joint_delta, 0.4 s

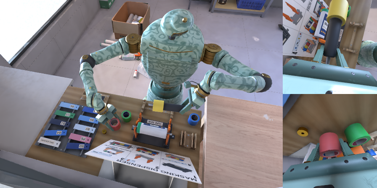R joints 98 55 -84 92 -96 75 124, 603 -233 35, 18 49 -85, -92 39 3, 58. L joints 115 51 -74 118 -108 87 -45, 515 119 210, 34 -47 -81, -94 -8 -35, 36. Torso joints 194. Base. Camera 967 43 956, -55 -16 -82, -24 97 -3

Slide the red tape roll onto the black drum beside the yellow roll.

R497441545329633592396490 L512414498469495553684490 B500500500
